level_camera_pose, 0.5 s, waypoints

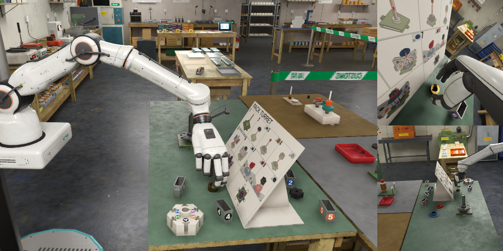R 97 578 924, 0 100 0, 29 0 -96, 53, tips 21 30 177, 33 104 178, 9 104 178, -14 57 94, -31 56 85. Base. Camera 1489, 0 38 92, 100 -1 0
R524644481500600500529500404053t500500500i500500500m500500500r500500500l500500500 B500500500

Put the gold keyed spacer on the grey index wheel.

R524651481500600500529500404042t500507499i500494499m500495499l501500500
